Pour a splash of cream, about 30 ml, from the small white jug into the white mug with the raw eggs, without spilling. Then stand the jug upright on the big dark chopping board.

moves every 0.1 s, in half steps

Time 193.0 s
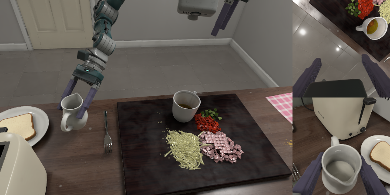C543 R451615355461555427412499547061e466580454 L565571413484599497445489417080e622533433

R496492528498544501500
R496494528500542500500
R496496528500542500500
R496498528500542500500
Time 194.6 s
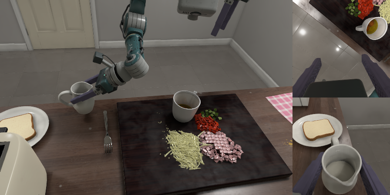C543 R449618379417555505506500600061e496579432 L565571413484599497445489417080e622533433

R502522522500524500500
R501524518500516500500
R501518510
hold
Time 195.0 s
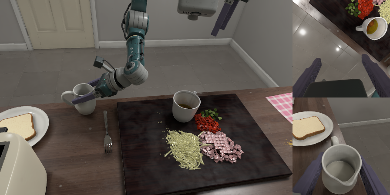C543 R450622382417555513516500599061e497576428 L565571413484599497445489417080e622533433

hold
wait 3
R500500500
R500504500
R499506498
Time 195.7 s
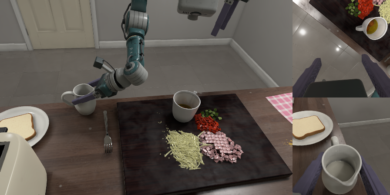C543 R449623382417555513515500599061e497576428 L565571413484599497445489417080e622533433

R499508498
R499506498
R500508500
R501508498
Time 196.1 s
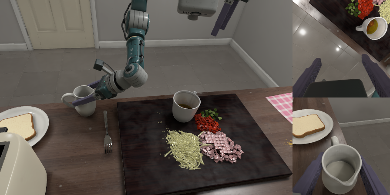C543 R449624382417555513515500599061e498575428 L565571413484599497445489417080e622533433

R502508499
R500506500
R500498500
hold
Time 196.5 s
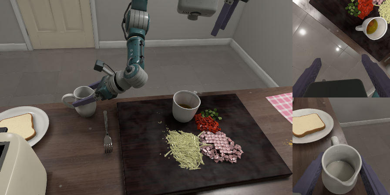C543 R450625382417555513515500599061e498575427 L565571412484599497445489417080e622533433

hold
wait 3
R500500500500500500519
hold
hold
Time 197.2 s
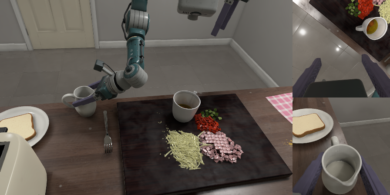C543 R449625382417555513515500599061e498575427 L565571412484599497445489417080e622533433

hold
R500500500
hold
R506496498500496500500
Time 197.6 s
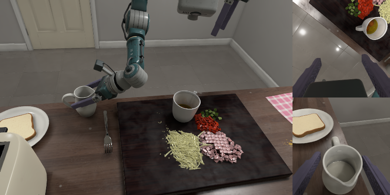C543 R449625382417555513515500599080e498575427 L565571412484599497445489417080e622533433

R518486497500490500500
R528476496500480500500
R535470498500472500500
R536468502500466500500
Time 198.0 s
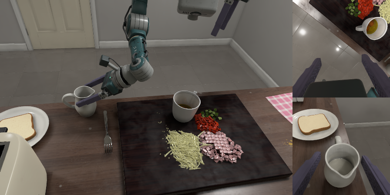C543 R453621381417555505506500600080e498581434 L565571412484599497445489417080e622533433

R537470506500462500500
R532472509501460502500
R524476512501460502500
R517478514501460502500
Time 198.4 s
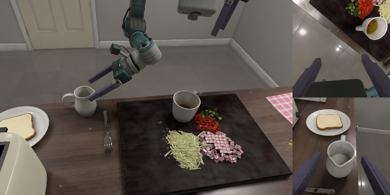C543 R461615383419555481477500597080e494589448 L565571412484599497445489417080e622533433

R509482516498460501500
R501486516497460503500
R492488517497460503500
R488490516497460503500
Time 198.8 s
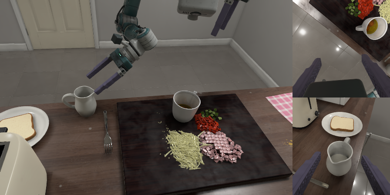C543 R462612386427554458451501587080e485591462 L565571412484599497445489417080e622533433

R482494518495460504500
R478496517495460504500
R471498515495460504500
R468498511495460504460
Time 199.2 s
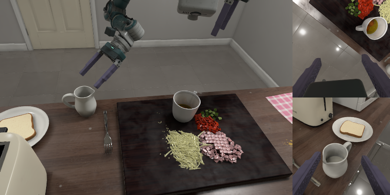C543 R458611389438551440431502572080e471585477 L565571413484599497445489417080e622533433

R464502511493460504460
R464502511492460502460
R463504509492460502500
R462504507492460502460
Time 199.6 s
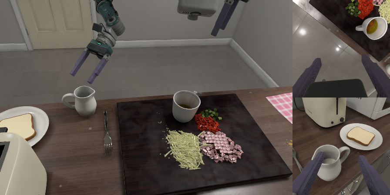C543 R452611391457546423414503550069e458571490 L565571412484599497445489417080e622533433

R460506505492460502466
R462504505492460500500
R461506503492460500500
R463508502491460498500
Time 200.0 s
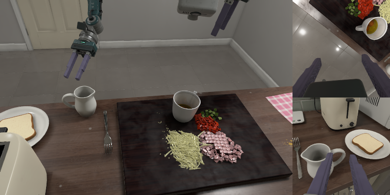C543 R443613392482541411402504521030e455563496 L565571412484599497445489417080e622533433

R465508502493460498500
R469510501495460497500
R475510499496462499500
R485506498498470499500
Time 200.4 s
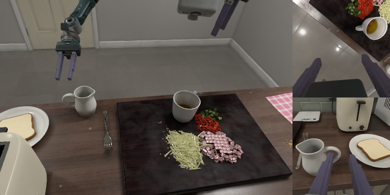C543 R436615393507538408400505494030e455567492 L565571412484599497445489417080e622533433

R492502500498484501500
hold
hold
hold
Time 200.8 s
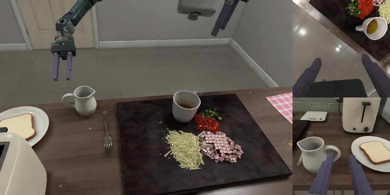C543 R435615393514537408401505487030e454567489 L565571412484599497445489417080e622533433

R507522490502498499500
R514544475
R517552460
R516546454501498498500
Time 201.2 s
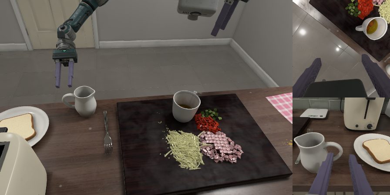C543 R437621388515537408401505486030e456572483 L565571412484599497445489417080e622533433

R513536450502498499500
R508526450
R508518456
R506514465500500500500
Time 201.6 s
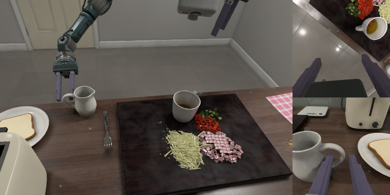C543 R439627379516538409401506485030e458576472 L565571412484599497445488417080e622533433

R505512474
R505510480
hold
R501502496
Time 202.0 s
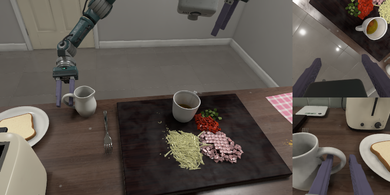C543 R440629375516538409401506485030e459577467 L565571412484599497445489417080e622533433

hold
R500500500500500500470
hold
hold
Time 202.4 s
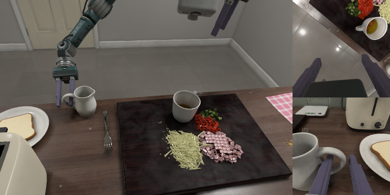C543 R440629374516538409401506485030e459577466 L565571412484599497445489417080e622533433

hold
hold
hold
hold
hold
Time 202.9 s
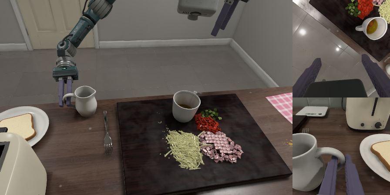C543 R440629374516537409401506485012e459577466 L565571412484599497445489417080e622533433

hold
hold
R498478499501502504500
R498454499500502506500
R507426494499500504500
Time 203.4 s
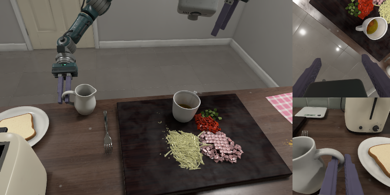C543 R440624375514539409401503486011e457575470 L565571413484599497445489417080e622533433

R526408488498494501500
R550398479499486498500
R571404471499478498500
R591418463499470496500
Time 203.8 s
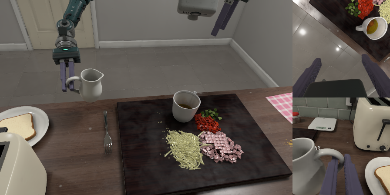C543 R448607371521539410402503479011e448562474 L565571413484599497445489417080e622533433

R603434460499464498500e476450453
R611450457498462501500e487464439
R612458457499460502500e496472435
R612462461494462508500e502482437
